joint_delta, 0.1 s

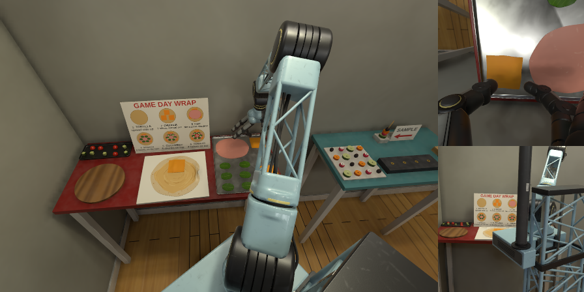R joints 54 44 11 92 -13 44 -93, 561 -529 78, -1 -2 -100, 55 83 -3, 45, tips 0 -35 176, 30 125 157, 0 33 178, -30 125 157. Torso joints 586. Base. Camera 5 154 839, 56 -43 -71, -60 -80 0

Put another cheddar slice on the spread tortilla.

R497509497499499492507501t500500500i500500500m500501500r500500500
